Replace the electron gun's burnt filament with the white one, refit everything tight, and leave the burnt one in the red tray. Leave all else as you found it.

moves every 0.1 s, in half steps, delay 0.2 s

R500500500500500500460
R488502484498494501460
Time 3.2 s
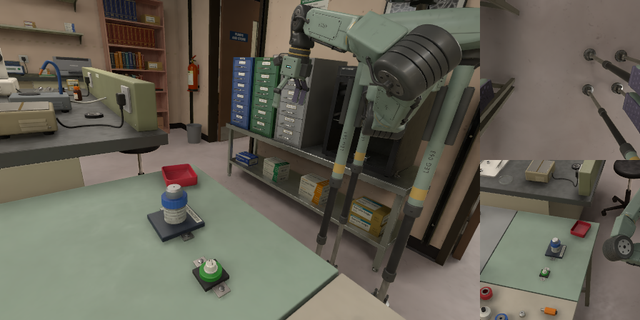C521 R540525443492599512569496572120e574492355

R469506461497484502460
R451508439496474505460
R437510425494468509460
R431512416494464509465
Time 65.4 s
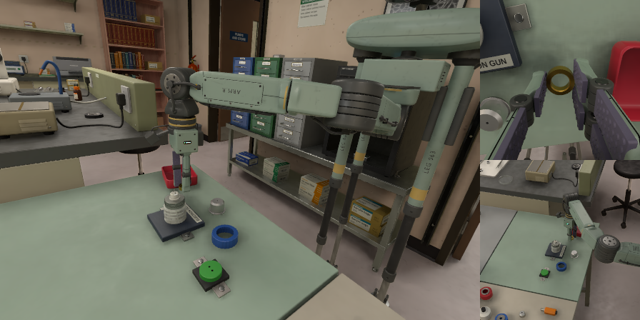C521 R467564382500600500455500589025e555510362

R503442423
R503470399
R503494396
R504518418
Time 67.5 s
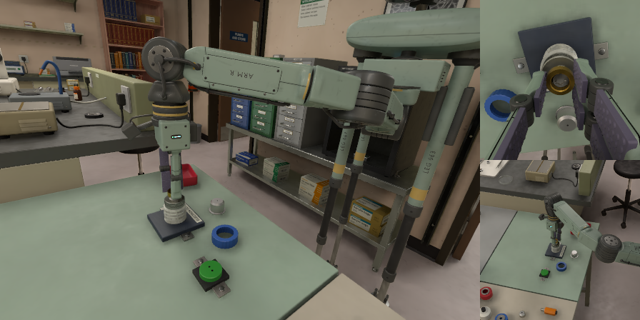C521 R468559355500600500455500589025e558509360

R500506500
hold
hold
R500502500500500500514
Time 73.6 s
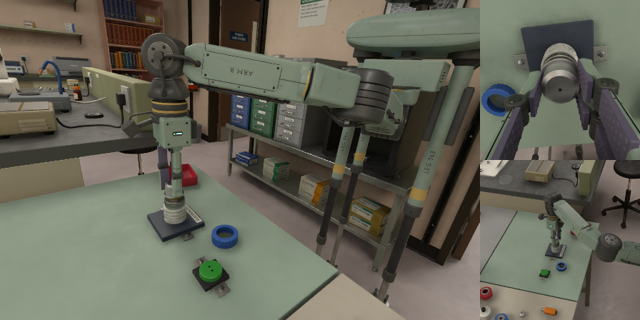C521 R468557355500600500443500582032e557508360

R500506500500462500500
R500508500500462500500
R499512498500462500500
R499514498500470500500
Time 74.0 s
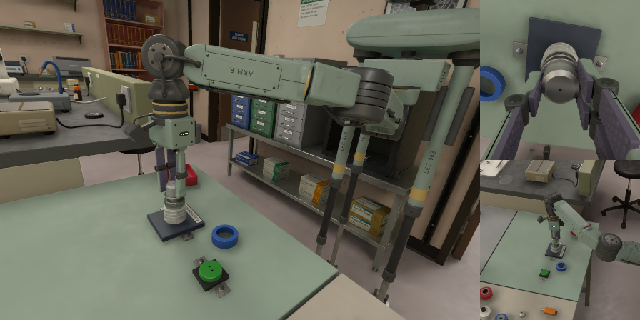C521 R468557355500600500423500563032e557508360

R500502500500506500500
hold
R499500498
hold
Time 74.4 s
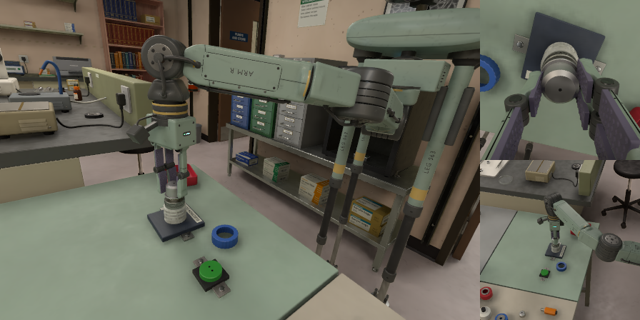C521 R468558355500600500420500560032e557508360

hold
hold
R500500500500498500500
R501502502500486500500
R501504502500470500500
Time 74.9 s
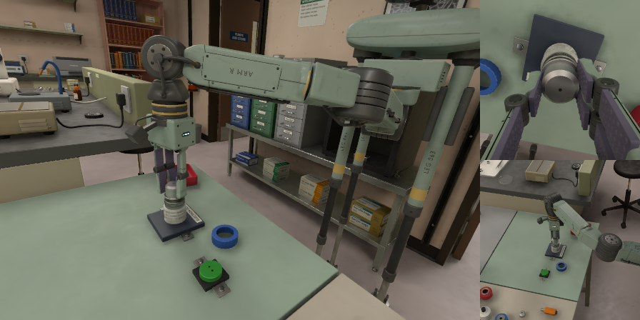C521 R468558355500600500420500560032e557508360

R500506500500464500500
R500506500500464500500
R500508500500478500500
R500508500
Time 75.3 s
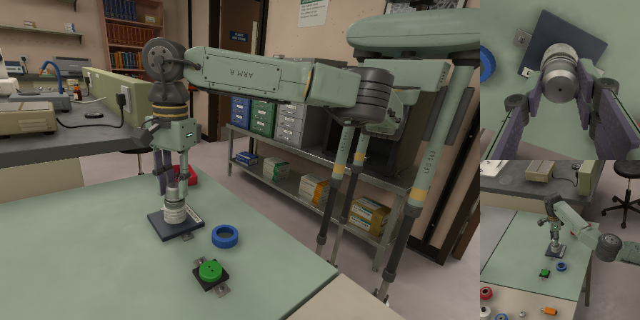C521 R468559355500600500408500539032e558508360

hold
hold
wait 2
R500502500500500500514
R500500500
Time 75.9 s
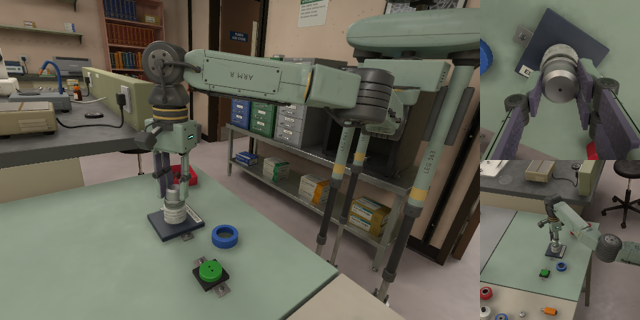C521 R468560355500600500407500536032e558508360

hold
hold
hold
hold
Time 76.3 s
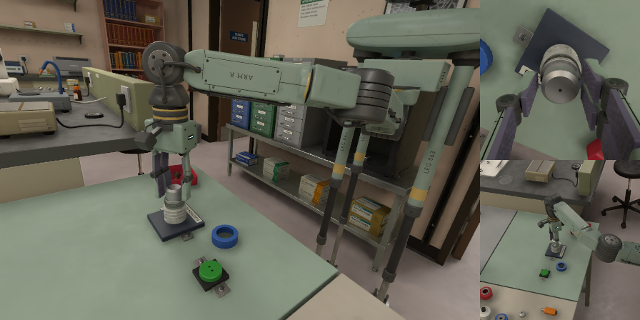C521 R468560355500600500407500536047e558508360

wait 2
R500488500
R500466500
R514452495500496500523
R538454484500490500500
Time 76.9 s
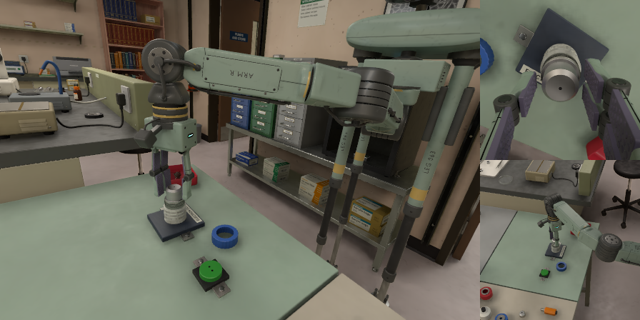C521 R468557355500600500407500536047e557506361

R565472470500482500500
R582488462500478500500
R589504459502474499500
R589520462502470499500
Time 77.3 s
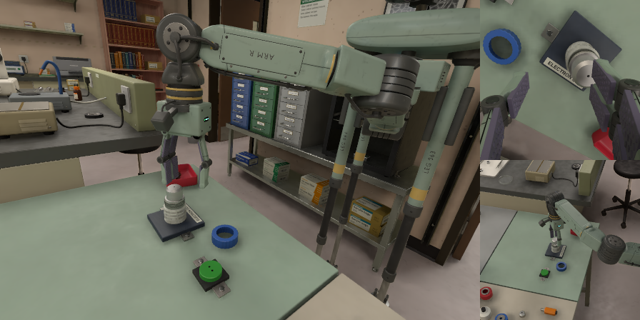C521 R480550350500600500403500525070e569501354

R570544471502468499500
R549572479502468499500
R525584489502472499500
R508572497500478500500
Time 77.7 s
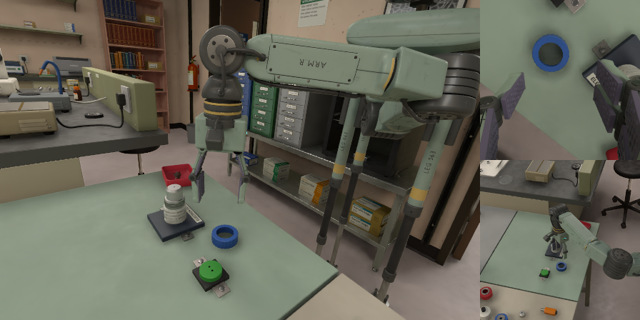C521 R495559344500600500400500502070e585503346

R502548499500486500500
R500520500
hold
hold
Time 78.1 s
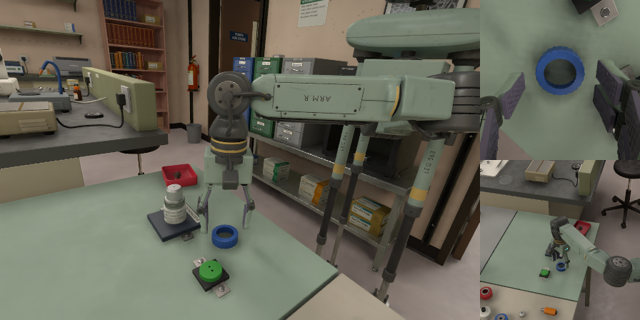C521 R496570343500600501400500491070e587508344

R500500500
R500514500
R502536499
R502542499500500500460
R499524498500500500460
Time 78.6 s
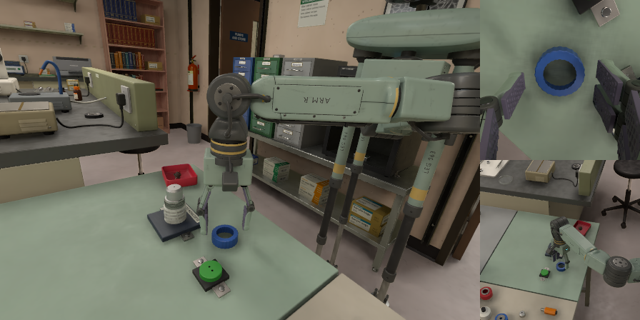C521 R496572343500600501400500491070e587509344

R500504500500500500460
R500498500500500500460
R500498500500500500460
R500500500500500500490
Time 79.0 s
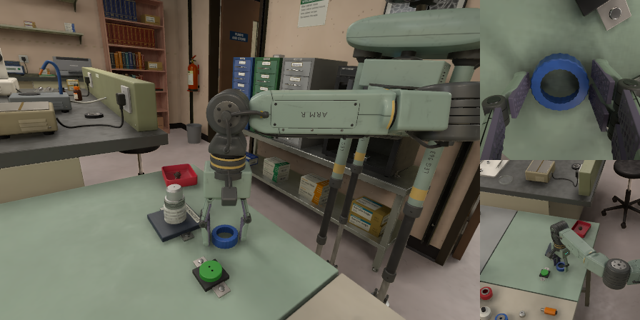C521 R496576343500600501400500491053e587510344

R500500500500500500490
R500500500500500500490
R500486500500494500500
R500464500500484500500
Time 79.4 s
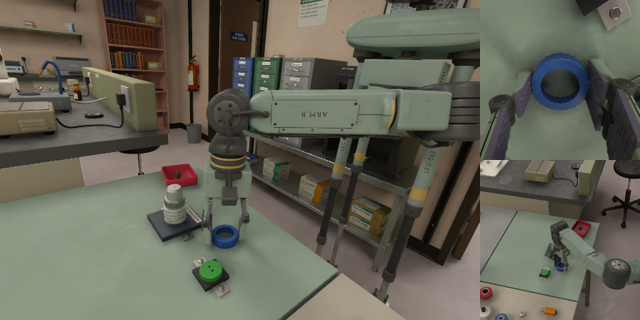C521 R496576343500600501400500491052e586510344

R500446500500474500500
R500440500500468500500
R498438501500464500500
R497442502500462500500
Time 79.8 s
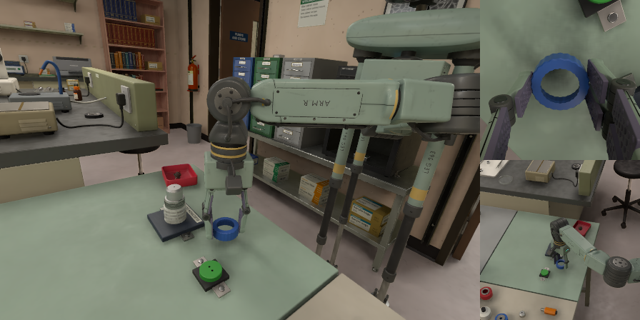C521 R496568343500600501403500477052e587505345

R492446503500462500500
R488454507500464500500
R480462507500464500500
R474470512500462500500
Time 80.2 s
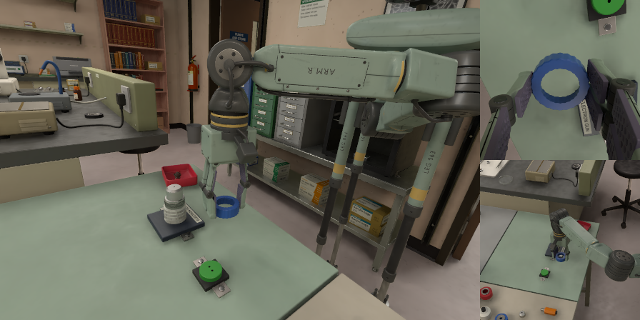C521 R495556344500600501413500451052e585499348

R465478516499462498500
R457484519500462500500
R451490521500464500500
R447496522500462500500
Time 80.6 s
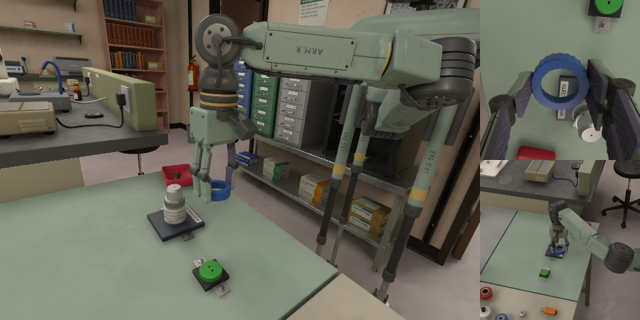C521 R489550347500600500429500429052e578496352

R443500524498462501500
R445502523498464501500
R445504523498464501500
R448512523500464500500
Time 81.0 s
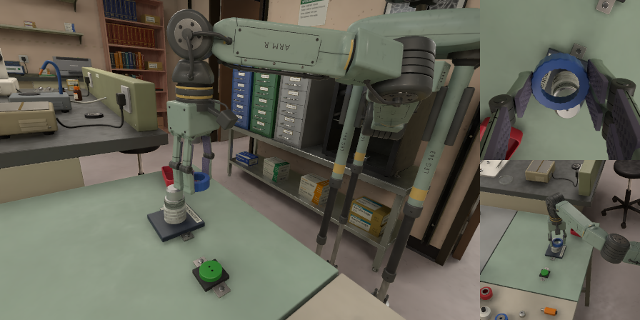C521 R477549351500600500452500412052e566497358

R460524517500474500500
R480536507
R496532501
R500516500500500503500
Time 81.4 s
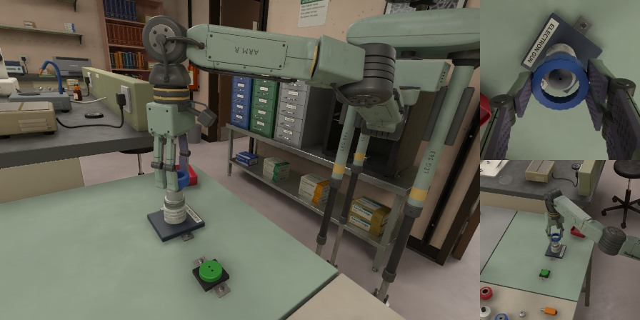C521 R468553355501600500472501404052e557500363

hold
hold
R502500499
R502506499
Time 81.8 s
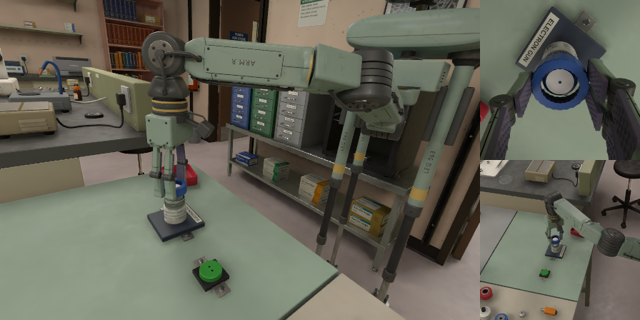C521 R468556355499600500472500404052e558501362

R500510500
R500512500
R500510500
R500510500
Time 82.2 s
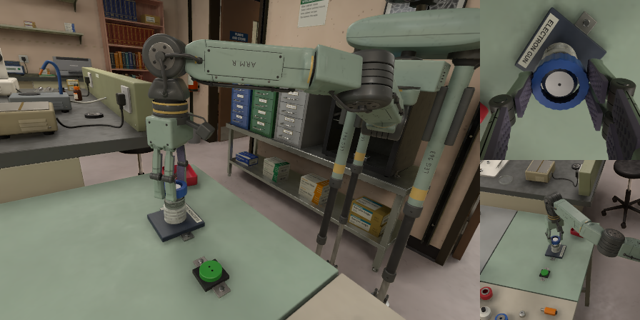C521 R468558355499600500472500404052e558501362

R500510500
R500510500
R500508500
R500506500
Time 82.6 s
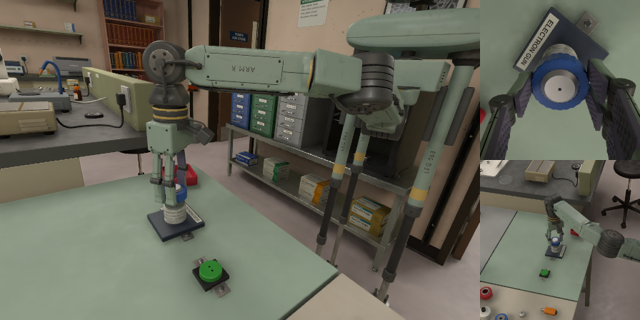C521 R468560355499600500472500404052e558502362

R500506500
R500506500
R500508500
hold
